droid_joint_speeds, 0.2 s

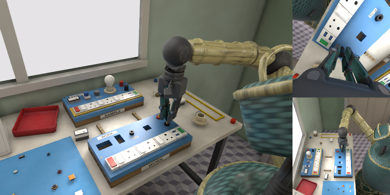R joints 122 26 102 119 -51 -98 -28, 434 49 92, 0 -1 -100, 80 60 0, 16. Torso joints 223. Camera -81 334 509, 80 -30 -52, -32 -94 5

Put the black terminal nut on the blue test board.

[-0.01, 0.01, -0.02, 0.02, -0.02, 0.02, 0.00, 0.89, 0.000]
